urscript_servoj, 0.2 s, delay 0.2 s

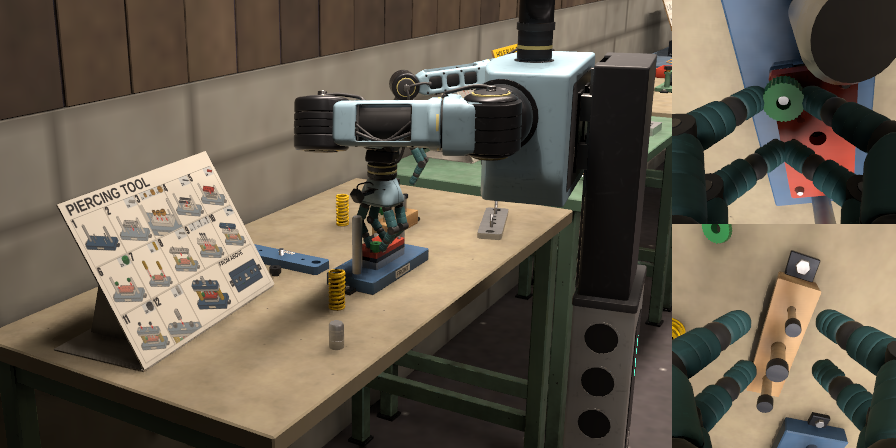R joints 81 82 -88 107 -93 83 18, 423 -399 119, 0 0 -100, -99 -13 0, 38, tips 19 -27 131, 19 27 131, -19 27 131, -19 -27 131. L joints 89 12 -104 107 -95 77 77, 345 -29 81, 0 0 -100, 95 -33 0, 17, tips 19 16 130, 19 -17 130, -19 -4 126, -19 6 126. Torso joints 739. Base. Camera -237 1608 665, 37 -88 -30, -92 -38 -1
servoj([1.4117, 1.4296, -1.5410, 1.8738, -1.6287, 1.4520, 0.3154]) # right
rq_move(168) # right
set_thumb([0.019, -0.027, 0.131]) # right
set_index([0.019, 0.027, 0.131]) # right
set_middle([-0.019, 0.027, 0.131]) # right
set_ring([-0.019, -0.027, 0.131]) # right
servoj([1.5561, 0.2148, -1.8221, 1.8722, -1.6620, 1.3355, 1.3389]) # left
rq_move(216) # left
set_thumb([0.019, 0.016, 0.130]) # left
set_index([0.019, -0.017, 0.130]) # left
set_middle([-0.019, -0.004, 0.126]) # left
set_ring([-0.019, 0.006, 0.126]) # left
set_torso([0.739])
set_base([0.000, 0.000, 0.0000])

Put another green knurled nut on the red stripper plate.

servoj([1.4117, 1.4305, -1.5409, 1.8755, -1.6290, 1.4519, 0.3162]) # right
rq_move(167) # right
servoj([1.5623, 0.2213, -1.8269, 1.8897, -1.6612, 1.3332, 1.1802]) # left
rq_move(250) # left
set_thumb([0.019, -0.009, 0.117]) # left
set_index([0.019, 0.021, 0.107]) # left
set_middle([-0.019, 0.019, 0.110]) # left
set_ring([-0.019, -0.018, 0.110]) # left
set_base([0.000, 0.000, -0.0004])
